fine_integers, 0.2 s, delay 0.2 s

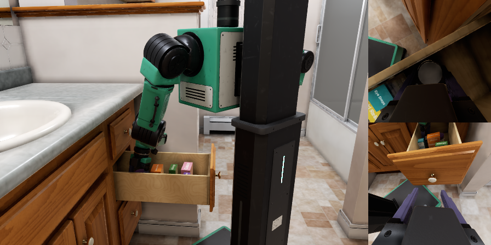R 168 -209 113, 39 64 -67, 69 -68 -25, 60. L 420 138 31, -2 28 -96, 93 36 8, 60. Camera -511 600 638, 75 -59 -30, -62 -78 -2
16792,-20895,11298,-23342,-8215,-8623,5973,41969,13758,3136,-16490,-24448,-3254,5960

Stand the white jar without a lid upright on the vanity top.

16778,-20893,11318,-23339,-8216,-8634,5973,42938,12342,9054,-17800,-23980,-3693,5390
